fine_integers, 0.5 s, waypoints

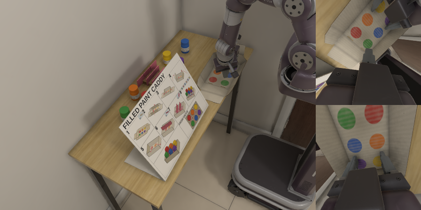R 409 -82 15, -1 12 -99, 100 7 0, 67. L 368 39 79, 5 -30 -95, -78 -61 15, 0. Base. Camera 59 952 969, 41 -51 -75, -84 -53 -10
40861,-8190,1520,-20870,-22274,-1175,6713,36785,3912,7934,25957,-12384,2578,0,0,0,0

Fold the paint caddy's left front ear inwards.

40838,-8186,1001,-20830,-22191,-1113,6780,33683,5656,7595,28138,-7843,1708,34,-3,-2,-1
